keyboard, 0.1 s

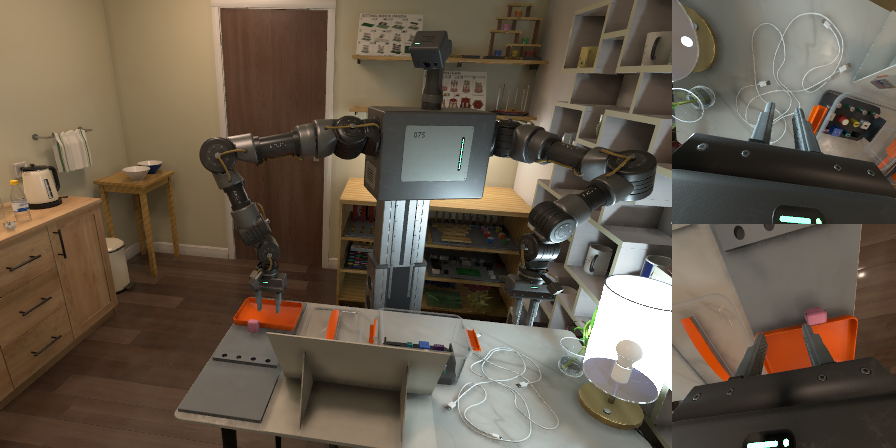R -194 719 1107, 0 100 0, -99 0 13, 50. L 523 605 906, -3 100 -9, -100 -3 5, 26. Base. Camera 838, 1 36 93, 100 -3 0

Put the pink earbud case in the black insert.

R> a14 f6 w4
